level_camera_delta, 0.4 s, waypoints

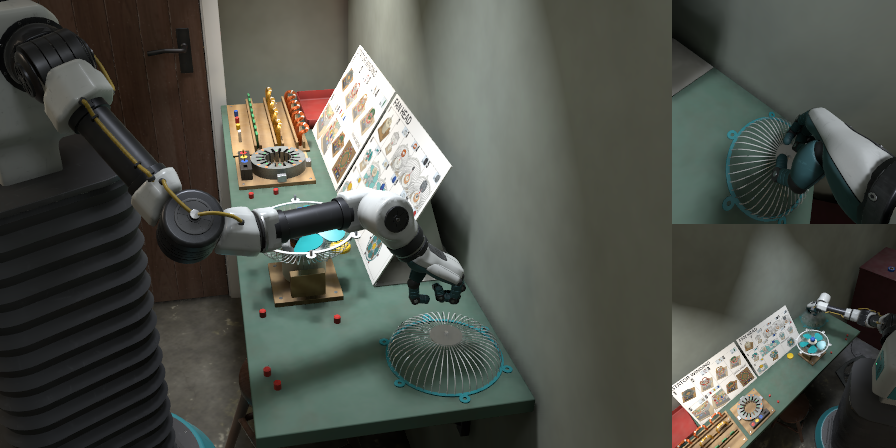R 173 760 1027, -3 100 -4, 99 4 14, 8, tips 17 29 106, 18 60 107, 6 43 74, -10 40 65, -22 39 59. Base. Camera 848, 0 50 87, 100 1 0

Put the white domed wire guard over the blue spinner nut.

R524519462505494497499t500502501i499503501m500500500r500500501l500500500 B500500500
